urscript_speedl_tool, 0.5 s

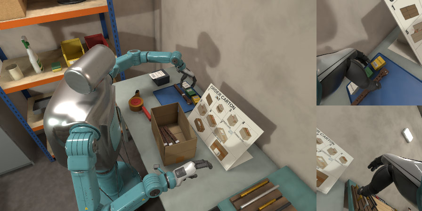R 169 785 409, 76 61 24, 59 -80 14, 70, tips 15 4 125, 21 89 125, 4 90 125. L 186 864 1087, -10 98 -19, -97 -14 -20, 70, tips 15 -4 124, 21 -89 125, 4 -90 125. Base. Camera 1795, -1 70 72, 100 2 0

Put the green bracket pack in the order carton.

speedl(in_tool([0.000, 0.000, 0.000, 0.00, 0.00, 0.00]), a=5) # right
rq_move(67) # right
set_thumb([0.000, 0.000, 0.000]) # right
set_index([0.000, 0.000, 0.000]) # right
set_middle([0.000, 0.000, 0.000]) # right
speedl(in_tool([-0.112, -0.109, 0.037, 0.00, -0.19, -0.50]), a=5) # left
rq_move(69) # left
set_thumb([0.000, 0.000, 0.000]) # left
set_index([0.000, 0.000, 0.000]) # left
set_middle([0.000, 0.000, 0.000]) # left
set_base([0.000, 0.000, 0.000])
